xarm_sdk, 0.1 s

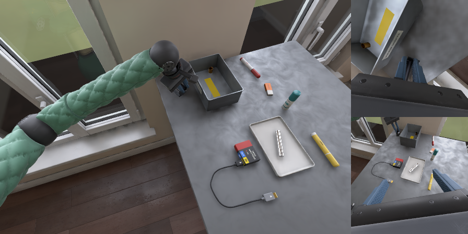R 609 -519 245, 53 62 -58, 83 -51 22, 110. L 889 -14 59, 28 -19 -94, -79 51 -34, 15. Camera 441 -154 604, 48 21 -85, 30 -95 -6
right.set_servo_cartesian([609.3, -519.3, 245.1, 158.8, -51.9, 75.5])
right.set_gripper_position(850)
left.set_servo_cartesian([889.2, -14.3, 59.4, -160.2, -0.2, -122.6])
left.set_gripper_position(117)

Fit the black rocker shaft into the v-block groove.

right.set_servo_cartesian([609.3, -519.5, 245.1, 158.7, -51.9, 75.6])
left.set_servo_cartesian([889.4, -14.8, 54.3, -160.2, -0.1, -122.6])
left.set_gripper_position(2)
